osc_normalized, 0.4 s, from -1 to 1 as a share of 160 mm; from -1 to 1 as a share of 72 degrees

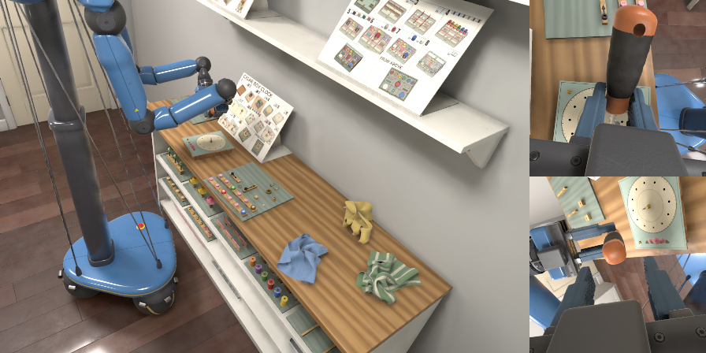R 451 -54 1091, 0 70 -71, 0 -71 -70, 56. L 450 46 1007, 2 -64 -77, -100 -6 3, 27. Base. Camera 117 -1449 1862, 31 73 -61, 94 -32 10

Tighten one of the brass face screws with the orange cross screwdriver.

[0.000, 0.000, 0.000, 0.000, 0.000, 0.000, -0.20, 0.001, -0.062, 0.016, -0.020, -0.023, -0.041, 1.00, 0.000, 0.000, 0.000]
